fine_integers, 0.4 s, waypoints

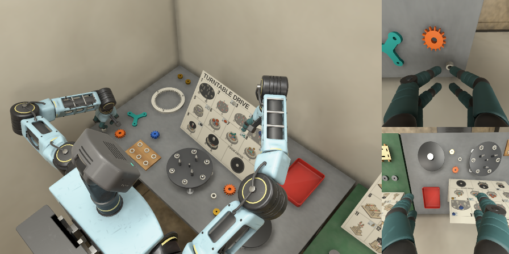R 554 -118 379, 0 0 -100, 0 100 0, 112, tips 19 -66 131, 19 66 131, -19 66 131, -19 -66 131. L 347 555 74, 0 35 -94, -100 2 0, 14, tips 19 15 131, 19 -15 131, -19 -15 131, -19 15 131. Base. Camera -69 -455 1310, 42 45 -79, 70 -71 -4
55388,-11772,37877,0,-31394,7,11170,1857,-6585,13116,1857,6569,13122,-1857,6569,13122,-1857,-6569,13122,34690,55474,7414,-20056,20535,3613,1367,1854,1505,13050,1857,-1481,13058,-1857,-1483,13096,-1857,1488,13127,0,0,0

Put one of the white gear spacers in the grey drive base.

55402,-11794,37905,-2,-31392,4,11170,1857,-6583,13117,1857,6567,13123,-1857,6567,13123,-1857,-6567,13123,33279,59364,5305,-20345,20332,3605,1365,1854,1535,13056,1857,-1491,13054,-1857,-1493,13092,-1857,1470,13122,1,-2,2
